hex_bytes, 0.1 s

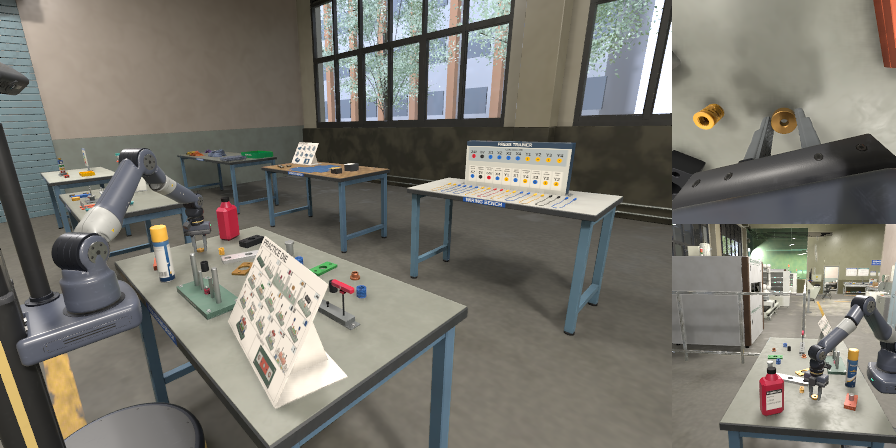R -641 554 1540, 0 100 1, -98 0 -21, 33. Base. Camera 580, -1 29 96, 100 4 0

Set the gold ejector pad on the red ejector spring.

81A7F87168008017F2C6C800800800
